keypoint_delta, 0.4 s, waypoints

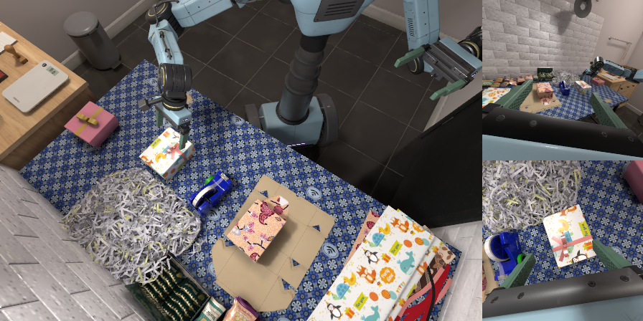R -246 680 374, -31 90 -31, -69 1 72, 110. L 418 471 406, -90 7 -43, -43 8 90, 110. Camera 838, -2 93 38, 100 3 0

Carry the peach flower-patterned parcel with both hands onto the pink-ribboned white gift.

R497506498485499515515499485 L494506497
